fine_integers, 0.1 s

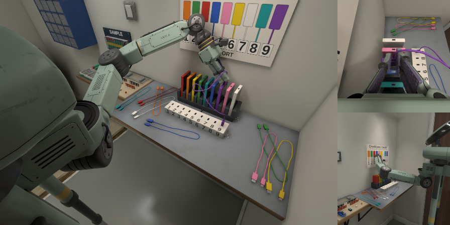R 792 -146 190, 1 -65 -76, -100 -1 0, 12. Base. Camera 168 -330 534, 58 47 -66, 60 -80 -4
79168,-14556,19032,18248,-18061,6685,1159,0,0,0

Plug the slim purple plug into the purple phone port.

79244,-14575,18437,18310,-18100,6580,642,-4,1,0
